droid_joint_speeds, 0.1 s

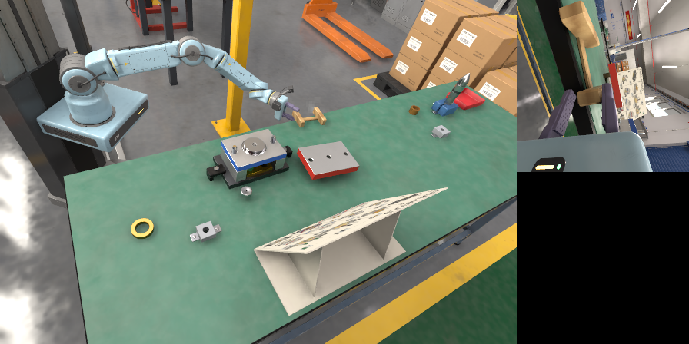R joints -37 75 -19 54 -120 58 -144, 837 265 30, 94 -34 -1, 0 -2 100, 42. Torso joints 428. Camera 855 -786 765, -8 66 -74, 96 26 13

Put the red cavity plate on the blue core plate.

[-0.03, -0.06, -0.01, 0.08, -0.01, 0.00, 0.02, 0.41, 0.000]
